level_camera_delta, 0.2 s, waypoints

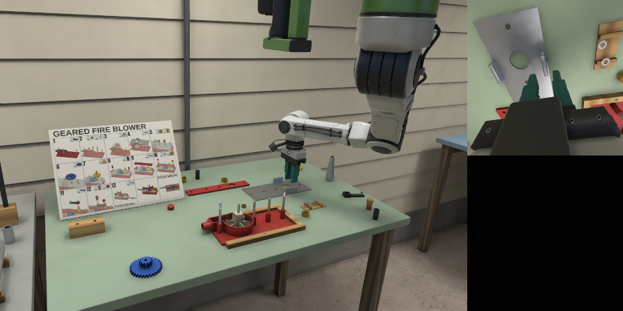R 243 541 1294, 0 100 0, 46 0 -89, 26. Base. Camera 609, 1 33 94, 100 -4 0

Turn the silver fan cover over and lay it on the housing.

R500529500500500500500 B500499500
